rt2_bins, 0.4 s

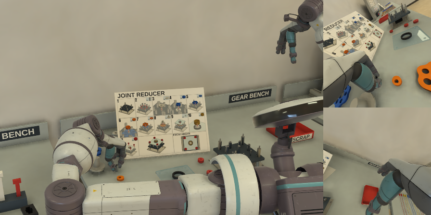R 720 -221 459, 0 0 -100, 100 0 0, 119, tips 21 -13 152, 30 130 154, 6 130 155. L 593 527 29, 3 -4 -100, -65 76 -5, 0, tips 21 -44 153, 24 -74 154, 9 -54 85. Base. Camera -960 575 959, 91 -14 -39, -14 -99 2

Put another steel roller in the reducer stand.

0 128 128 128 128 128 128 0 128 128 128 128 128 128 128 128 128 128 128 142 128 128 128 254 129 128 128 128 128 128 128 127 126 128 128 128
